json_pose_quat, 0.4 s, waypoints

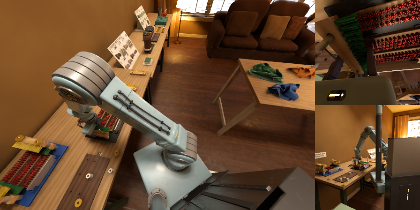R 417 338 864, 0 1 -100, 77 -63 -1, 56. Camera 4 150 1466, 52 -28 -81, -47 -88 0
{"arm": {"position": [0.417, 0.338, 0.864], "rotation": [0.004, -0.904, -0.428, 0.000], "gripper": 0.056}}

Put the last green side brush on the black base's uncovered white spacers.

{"arm": {"position": [0.417, 0.338, 0.861], "rotation": [-0.001, -0.903, -0.429, 0.001], "gripper": 0.047}}
